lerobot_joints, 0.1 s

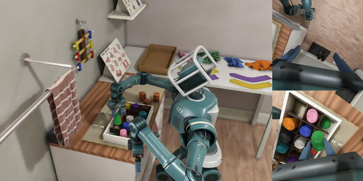R joints 84 39 -74 98 -93 103 -56, 472 -171 161, 0 0 -100, 91 41 -1, 39. L joints 113 72 -82 115 -69 113 -132, 351 328 290, -1 -1 -100, 0 100 -1, 110. Torso joints 371. Base. Camera 379 1163 1210, -2 -84 -54, -100 2 0
{"right_j1.pos": 83.5, "right_j2.pos": 38.8, "right_j3.pos": -73.5, "right_j4.pos": 98.3, "right_j5.pos": -93.3, "right_j6.pos": 103.3, "right_j7.pos": -55.9, "right_grip.pos": 36, "left_j1.pos": 113.1, "left_j2.pos": 71.9, "left_j3.pos": -82.5, "left_j4.pos": 114.7, "left_j5.pos": -69.2, "left_j6.pos": 113.3, "left_j7.pos": -132.2, "left_grip.pos": 100, "t1.pos": 370.9, "forward.pos": 0.0, "left.pos": 0.0, "turn_left.pos": 0.0}

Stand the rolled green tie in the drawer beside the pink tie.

{"right_j1.pos": 83.7, "right_j2.pos": 30.6, "right_j3.pos": -75.3, "right_j4.pos": 90.1, "right_j5.pos": -95.7, "right_j6.pos": 101.7, "right_j7.pos": -58.5, "right_grip.pos": 35, "left_j1.pos": 113.2, "left_j2.pos": 71.9, "left_j3.pos": -82.4, "left_j4.pos": 114.7, "left_j5.pos": -69.1, "left_j6.pos": 113.4, "left_j7.pos": -132.2, "left_grip.pos": 100, "t1.pos": 370.8, "forward.pos": -0.1, "left.pos": -0.2, "turn_left.pos": 0.0}
